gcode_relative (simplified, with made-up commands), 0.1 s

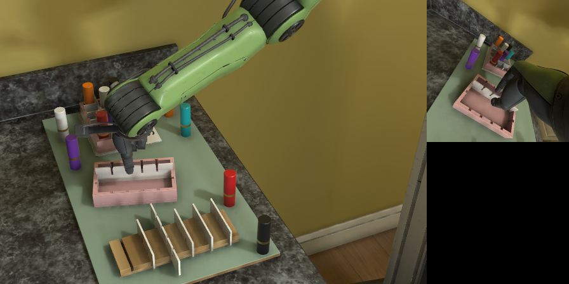R 352 -542 69, -2 -2 -100, -74 -67 3, 6, tips 15 32 124, 15 62 126, 6 44 74, -10 40 66. Base. Camera 1030 86 814, -66 -43 -61, -55 84 0

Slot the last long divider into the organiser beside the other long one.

G91 G1 X6.7 Y3.0 Z-0.7 A0.6 B-0.6 C3.7 S6.1
